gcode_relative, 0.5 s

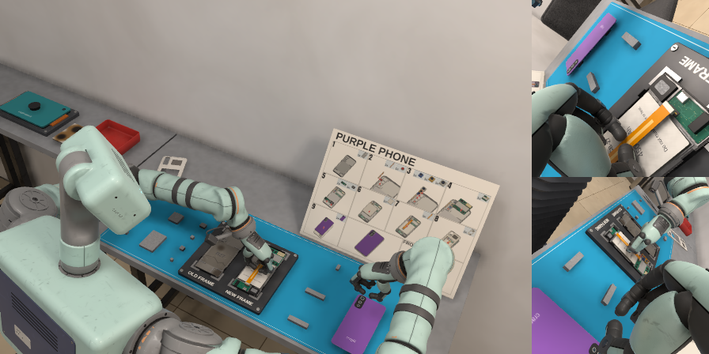R 508 -360 119, 0 0 -100, -13 99 0, 1, tips 15 29 91, 15 50 92, 6 36 62. L 470 -89 16, 0 0 -100, -21 98 0, 1, tips 14 -28 90, 16 -46 91, 5 -37 54. Base. Camera -193 -598 1053, 60 46 -66, 63 -77 4

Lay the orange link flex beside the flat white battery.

T1 G91 G1 X0.0 Y0.0 Z0.0 A0.0 B0.0 C0.0 S1.4
T2 G91 G1 X-0.3 Y-0.1 Z-2.3 A0.0 B0.0 C0.0 S0.0
T2 M100 (index) -0.7 -1.1 1.2
